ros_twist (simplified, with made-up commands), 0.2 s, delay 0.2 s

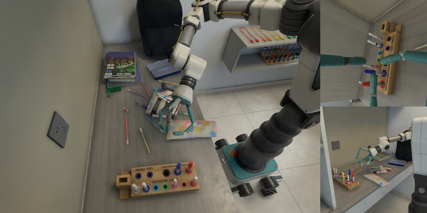R 553 -14 162, 57 70 -44, -32 -30 -90, 33, tips 0 -23 168, 20 11 168, -20 11 168. Base. Camera 622 250 697, -12 -60 -79, -97 23 -3

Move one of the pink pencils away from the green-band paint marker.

twist: {linear: {x: 0.001, y: -0.176, z: -0.041}, angular: {x: -0.75, y: 0.39, z: -0.51}}
gripper: {position: 0.033}
thumb: {thumb_x: 0.000, thumb_y: 0.000, thumb_z: 0.000}
index: {index_x: 0.000, index_y: 0.000, index_z: 0.000}
middle: {middle_x: 0.000, middle_y: 0.000, middle_z: 0.000}
cmd_vel: {linear: {x: 0.000, y: 0.000}, angular: {z: 0.00}}
